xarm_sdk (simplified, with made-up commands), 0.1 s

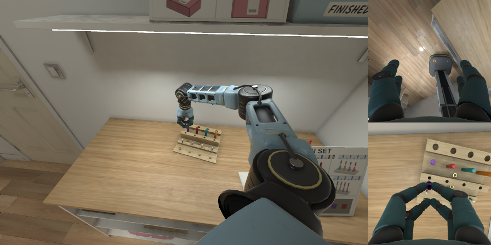R 526 -496 141, 8 -11 -99, -80 -60 0, 5, tips 19 -11 131, 19 10 132, -19 7 130, -19 -4 131. L 510 214 386, 0 0 -100, 0 -100 0, 112, tips 19 66 131, 19 -66 131, -19 -66 131, -19 66 131. Base. Head -46 41. Camera 114 -61 681, 52 -54 -66, -72 -70 0
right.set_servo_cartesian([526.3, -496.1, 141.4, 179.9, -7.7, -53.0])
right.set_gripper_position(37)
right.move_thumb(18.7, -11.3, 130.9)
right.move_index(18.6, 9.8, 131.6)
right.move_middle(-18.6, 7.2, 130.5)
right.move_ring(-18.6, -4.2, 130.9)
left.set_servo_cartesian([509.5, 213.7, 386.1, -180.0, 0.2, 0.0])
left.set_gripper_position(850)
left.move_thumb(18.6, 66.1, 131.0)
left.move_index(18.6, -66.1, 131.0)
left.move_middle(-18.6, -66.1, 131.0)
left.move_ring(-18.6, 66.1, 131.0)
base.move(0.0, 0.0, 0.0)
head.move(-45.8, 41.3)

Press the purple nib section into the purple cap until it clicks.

right.set_servo_cartesian([527.0, -494.1, 141.7, 179.8, -7.8, -53.0])
right.set_gripper_position(0)
right.move_thumb(18.7, -3.6, 127.9)
right.move_index(18.6, -3.4, 125.7)
right.move_middle(-18.6, -3.0, 125.4)
right.move_ring(-18.6, 6.1, 126.0)
left.set_servo_cartesian([511.2, 216.6, 385.0, -180.1, 0.2, 0.0])
base.move(-12.9, -10.3, -0.9)
head.move(-45.7, 41.3)
